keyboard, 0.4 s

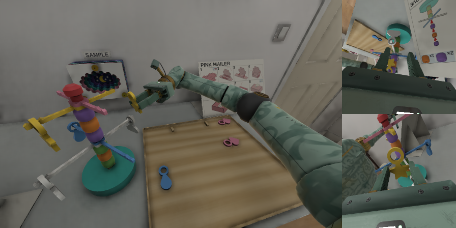R -107 192 340, -65 17 -74, -71 21 67, 46. L -351 164 66, 43 77 47, -73 0 68, 40. Base. Head -27 34. Camera 399, 0 57 82, 100 0 0

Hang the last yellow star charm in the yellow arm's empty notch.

R> a26 r22 k1 q9 j12 x10
